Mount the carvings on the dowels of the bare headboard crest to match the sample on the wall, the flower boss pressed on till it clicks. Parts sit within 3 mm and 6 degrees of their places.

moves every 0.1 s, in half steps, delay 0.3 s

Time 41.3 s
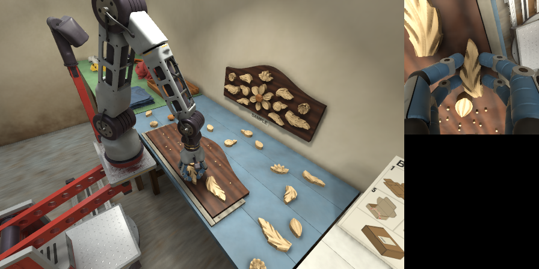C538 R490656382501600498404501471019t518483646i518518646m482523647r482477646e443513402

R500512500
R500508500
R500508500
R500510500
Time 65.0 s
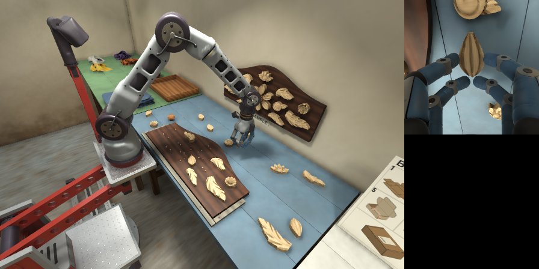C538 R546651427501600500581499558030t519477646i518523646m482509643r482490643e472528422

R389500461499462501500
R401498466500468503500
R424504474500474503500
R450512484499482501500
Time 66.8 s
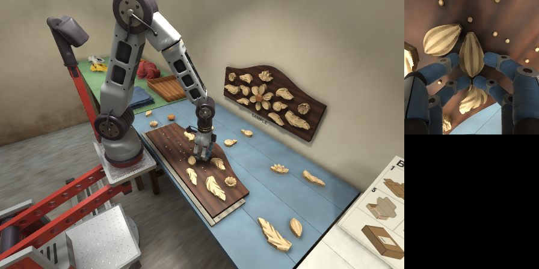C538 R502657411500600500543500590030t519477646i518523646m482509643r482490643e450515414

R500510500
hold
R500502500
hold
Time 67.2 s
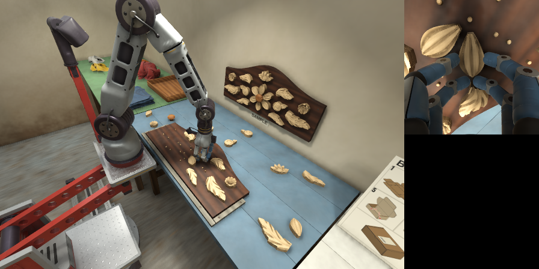C538 R502659411500600500543500590030t519477646i518523646m482509643r482490643e452516414

hold
Rt500508498i500489497
Rt500503499i500496499
Rt500499500i500501500
Rm500501500r500499500
Rt500499500i500501500m500502500r500498500
Rt500499500
Rt500497500i500503500m500504500r500496500
Rt500495500i500505500m500509502r500491502
Rt500496500i500504500m500513503r500487503
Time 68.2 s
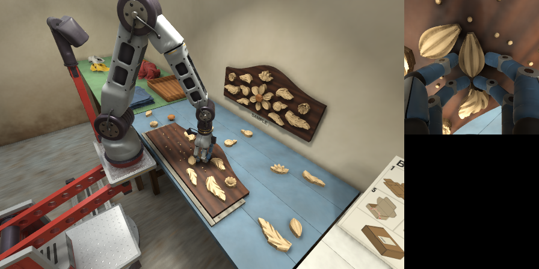C538 R502660411500600500543500590034t519475646i518525646m482510643r482489643e453517414

Rt500499500i500501500m500512503r500489503
Rt500501500i500499500m500509502r500492502
hold
Rm500503501
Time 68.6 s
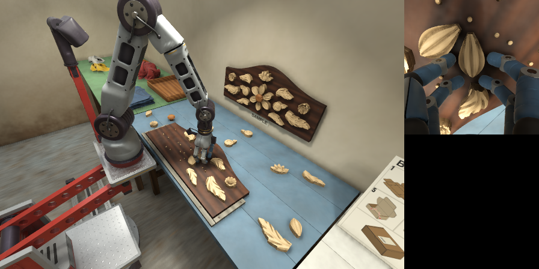C538 R502660411500600500543500590043t519471647i518530647m482520645r482479645e453517414

Rr500498500
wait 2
R500498500
R500488500
R501476501t500498500i500501500m500502500r500498500
R508466500t500495500i500505500m500506500r500495500
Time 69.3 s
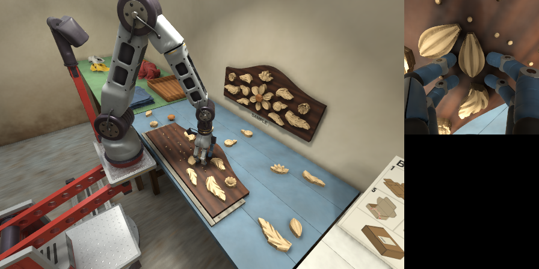C538 R502660411500600500543500590041t519472647i518529647m482527647r482472646e453517414

R521462498
R544472494500496500500
R569488490500494500500
R594498486500492500500
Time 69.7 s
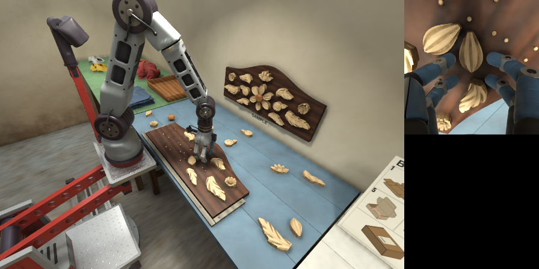C538 R503655412500600500543500590044t519470647i518530647m482529647r482470646e449515414

R611500485500492500500
R620502485500492500500
R621500483501490499500
R621500483500490497500
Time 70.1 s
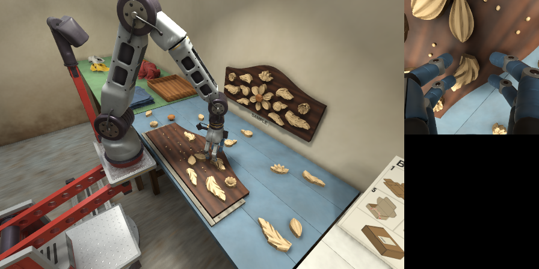C538 R517651410500600500540500592050t519467647i518533647m482533647r482467646e455517414

R621502483499492499500
R620504485499492499500
R621504483500490497500
R621508483501490499500
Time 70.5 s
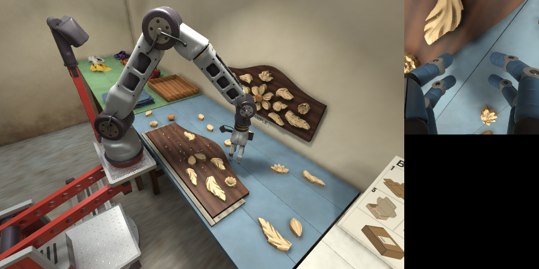C538 R542651406500600500533500594050t519467647i518533647m482533647r482467646e471527412

R618512483501490499500
R607512487500492497500
R592510489500494497500
R565508491499494499500
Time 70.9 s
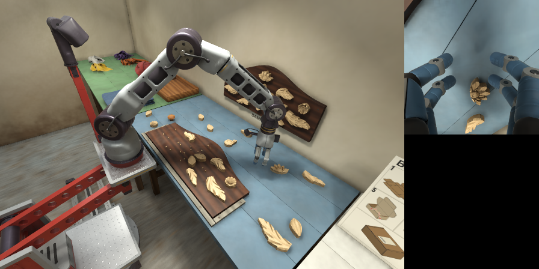C538 R568652403500600500527500596050t519467647i518533647m482533647r482467646e487542410

R541506494
R518502498
R506502500
hold
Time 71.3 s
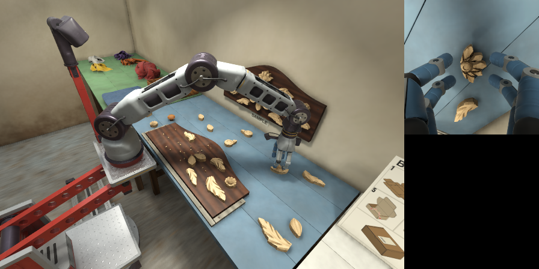C538 R588654401500600500522500598050t519467647i518533647m482533647r482467646e500559409

hold
R500510500
R500522500
R500532500
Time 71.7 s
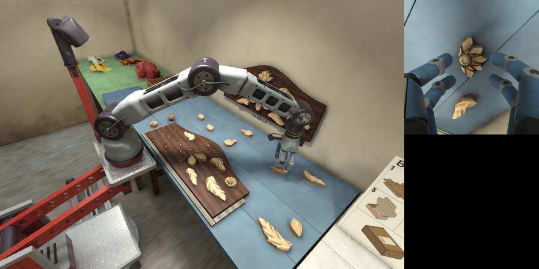C538 R590654400500600499521501598050t519467647i518533647m482533647r482467646e501561409

R500534500501500499500
R500532500
R499526499t500502500i500498500m500498500r500501500
R500516500t500505500i500495500m500494500r500505500
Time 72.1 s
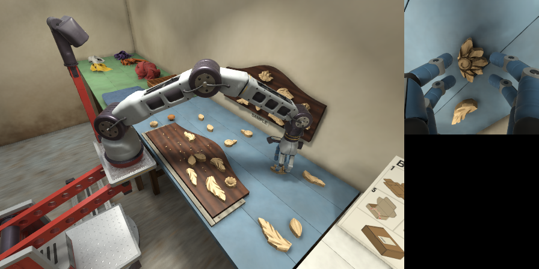C538 R590659400501600499521501598050t519467647i518533647m482533647r482467646e502563409

R500508500t500508500i500492500m500491500r500508500
Rt500510500i500490500m500489500r500511500
Rt500511500i500489500m500489500r500511500
Rt500501499i500498499m500497499r500501499
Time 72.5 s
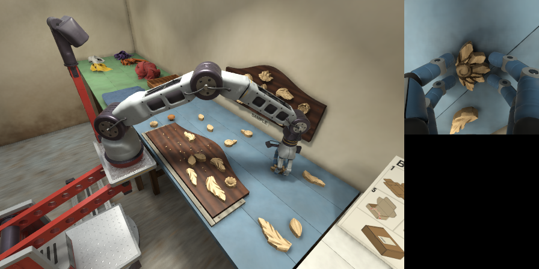C538 R590664400501600500521500598044t519470647i518530647m482530647r482470646e503565408

R500502500t500504498i500493498m500492497r500506498
Rt500508497i500487496m500487495r500511496
Rt500510497i500486496m500486495r500514496
R497498500i500487496m500487496
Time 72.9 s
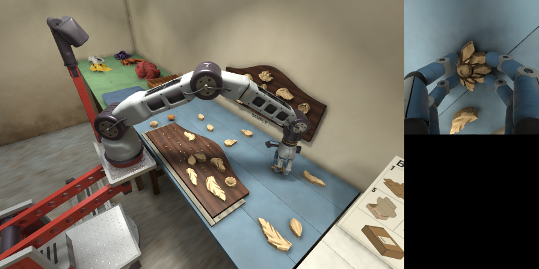C538 R590664400501600500521500598036t519474647i518527647m482526647r482474647e503565408

R486488506500504500500
R471474514500508500500
R446456526500514500500
R420444538500520500500
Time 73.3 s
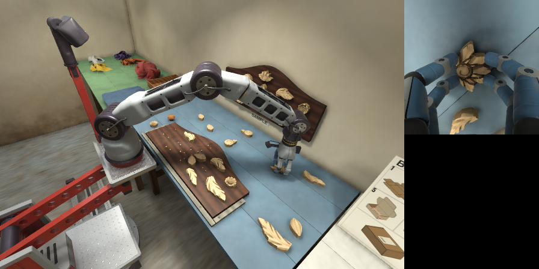C538 R590664400501600500522500598034t519475647i518525646m482524646r482474646e503565408

R396448546500526500500
R382464552500532500500
R378480556501532501500
R378492556500532503500
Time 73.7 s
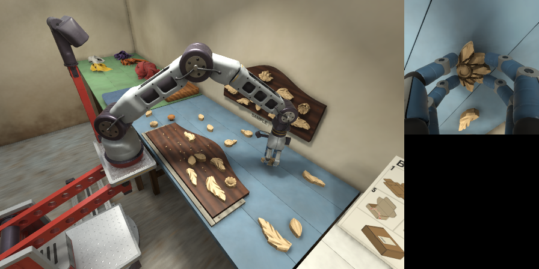C538 R576655407502600500533500594034t519475646i518525646m482524646r482474646e494550411

R376500555500532503500
R376498555501532501500
R378498556501532501500
R379500555501532501500
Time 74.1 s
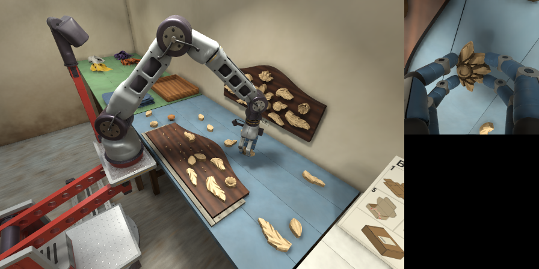C538 R550651418502600499555500584034t519475646i518525646m482524646r482474646e477532417

R390500549500528503500
R407500542500524503500
R435510530501518501500
R460518517500510500500
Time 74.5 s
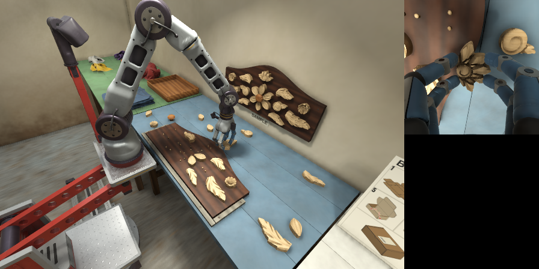C538 R524651430502600500573499569034t519475646i518525646m482524646r482474646e461521422

R482524508
R494522503501502501500
R500514500
R500506500
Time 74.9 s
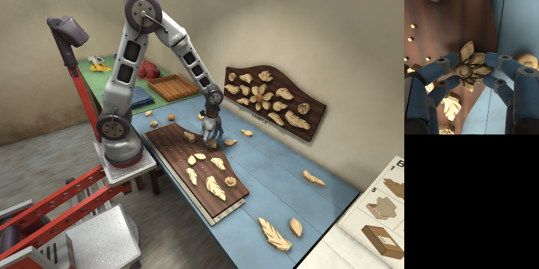C538 R511654435502600500580499560034t519475646i518525646m482524646r482474646e453517425

hold
hold
hold
R503502500499500501500
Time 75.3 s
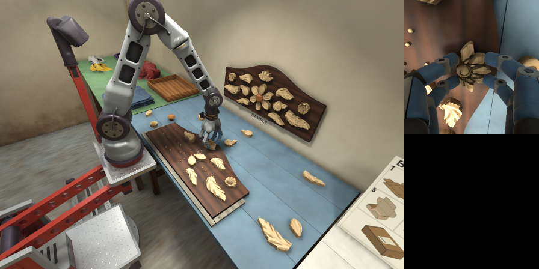C538 R511657436501600500580499560034t519475646i518525646m482524646r482474646e455518425

R503504500
R500508500
R500508500
R500510500
R500508500
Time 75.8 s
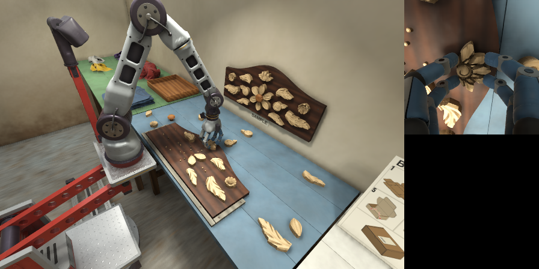C538 R511657436501600500580500560034t519475646i518525646m482524646r482474646e456518425

R500510500
R500508500
hold
hold
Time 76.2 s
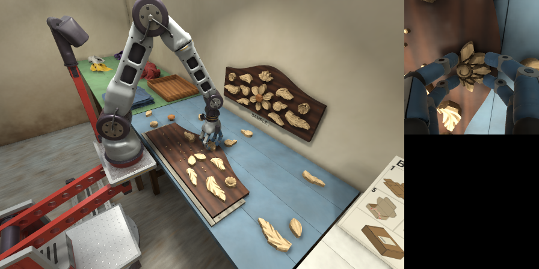C538 R511659436500600500580500560034t519475646i518525646m482524646r482474646e457519426

R500502500
hold
Rt499507498i500491498m500491498r500510498
Rt500502499i500497499m500497499r500503499
Rt500499500i500501500m500501500r500499500
hold
Rt500499500i500501500m500501500r500499500
Rt500499500
Rt500497500i500503500m500503500r500497500
Rt500497500i500504500m500503500r500496500
Ri500503500m500503500r500497500
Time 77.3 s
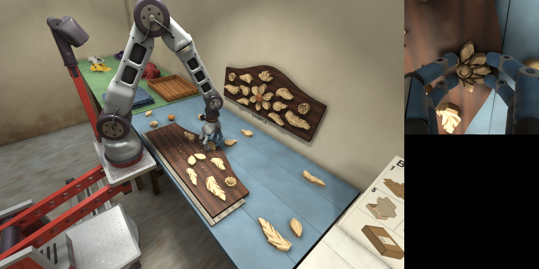C538 R511660436501600500580500560039t519473647i518527646m482526647r482472646e458520426

Rm500503500r500499500
Rm500502500
hold
R500498500
R500488500
R500476500t499498500i500501500m500501500r500499500
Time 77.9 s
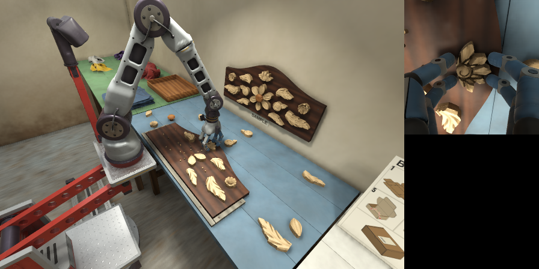C538 R511660436501600500580500560045t519470647i518531646m482531647r482469646e458520426

R507464504500498500500
R517460511
R541470524500498500500
R562488535500498500500
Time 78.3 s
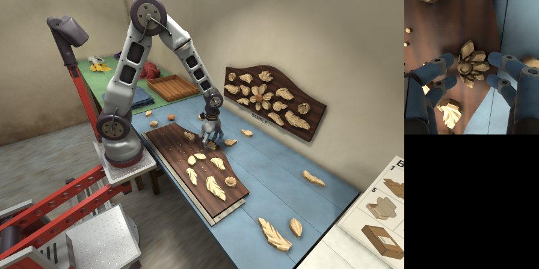C538 R511656436501600500580500560046t518469647i518531646m482531647r482469646e456519426

R586498549500496500500
R599500558500494500500
R606504562501494499500
R606506562501494499500
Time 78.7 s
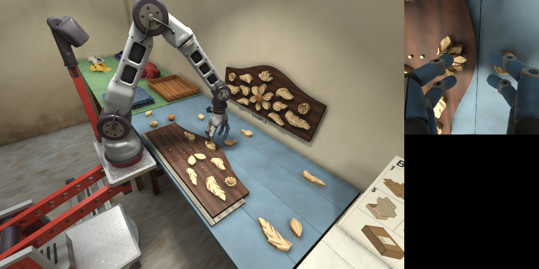C538 R521651442500600500579500561047t518468647i518531646m482531647r482468646e457519427

R607508560501496499500
R606512562501496499500
R596514555501496496500
R581514547501494496500
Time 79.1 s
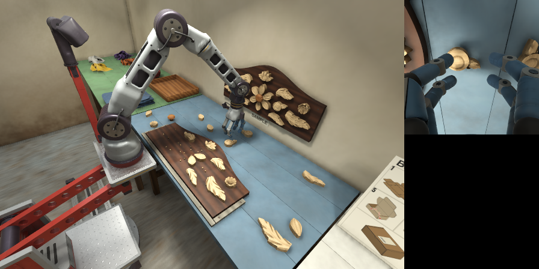C538 R544652455500600500576500565047t518468647i518531646m482531647r482468646e471529434

R557508533
R536506520
R516502509
hold
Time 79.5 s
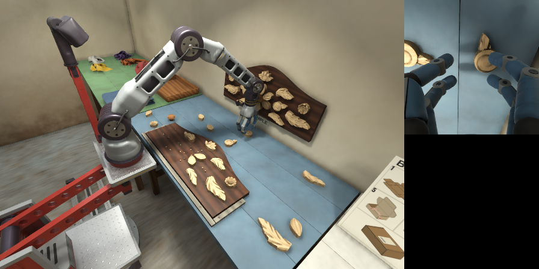C538 R563654466502600500574499567047t518468647i518531646m482531647r482468646e484542441

hold
hold
R503508500
R506520503
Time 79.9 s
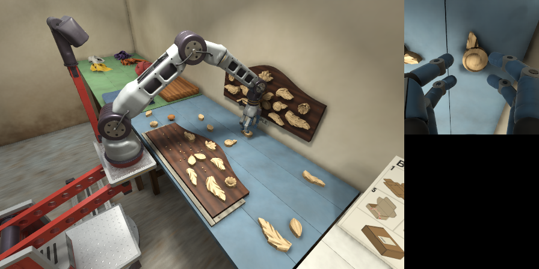C538 R566655468502600500574498567047t518468647i518531646m482531647r482468646e487546442

R507530504
R506534505
R504532504
R501526501t500502500i500498500m500498500r500501500
R500516500t500505500i500495500m500495500r500505500
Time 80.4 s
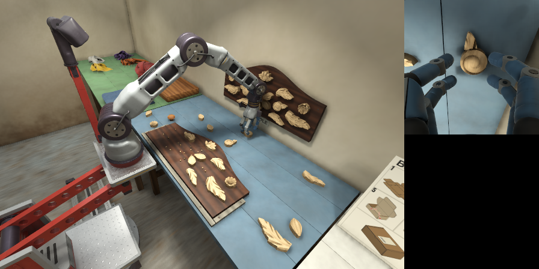C538 R567659468502600501574498567047t518468647i518531646m482531647r482468646e488548443

R500508500t500508500i500492500m500491500r500508500
R500504500t500510500i500490500m500489500r500511500
Rt500511500i500489500m500489500r500511500
Rt500501500i500499500m500498500r500502500
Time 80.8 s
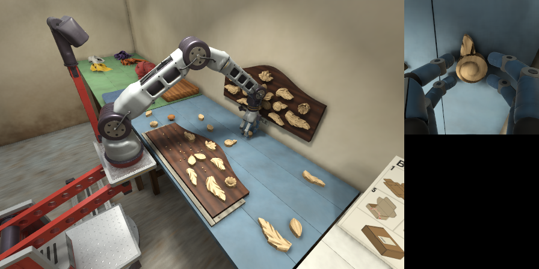C538 R568664469502600501574498567044t518470647i518530646m482530647r482470646e490551444

Rt500504498i500494497m500493497r500504498
Rt500508496i500488495m500488495r500509496
Rt500510496i500486495m500486495r500512496
R499498499
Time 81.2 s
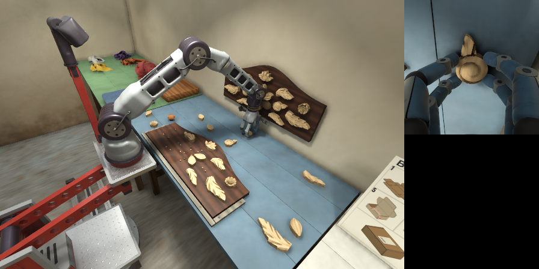C538 R568664469502600501574498567033t518476648i518525648m482524648r482477647e490551444

R491488492501510501500m500488496
R481474480501524501500
R466456460500546500500
R449444443499566501500
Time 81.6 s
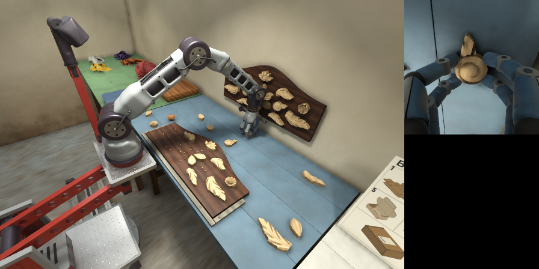C538 R568664469502600501574498567032t518476646i518523646m482523646r482477646e490551444

R436448428500584503500
R427462420500596503500
R424480414500600503500
R424492414500600503500
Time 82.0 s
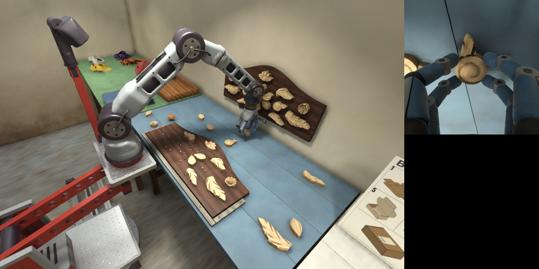C538 R560656461502600500591498540032t519476646i518523646m482522646r482477646e484542439

R423500416500600503500
R423498416497600503500
R423500416497600503500
R423500416497600503500
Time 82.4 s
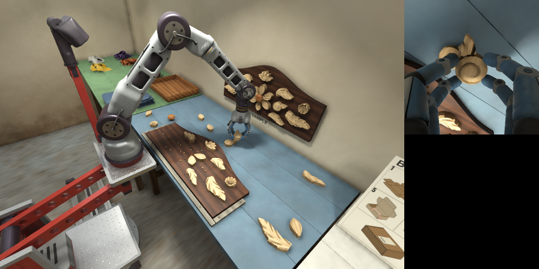C538 R545651443501600501595499470032t519476646i518523646m482522646r482477646e472529429

R423500416497600503500
R426498416497600503500
R426498416497600500500
R424500417497598500500
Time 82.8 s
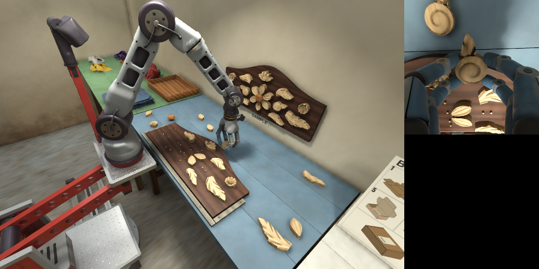C538 R528651425500600500550500413032t519476646i518523646m482522646r482477646e462521420

R430500425497590503500
R442502436497576503500
R460508455496554502500
R475518471497534500500
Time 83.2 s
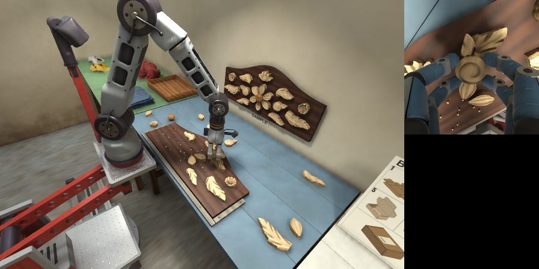C538 R512651406499600500478500402032t519476646i518523646m482522646r482477646e452516412

R490524488499516501500
R496524496499504501500
hold
R500504500
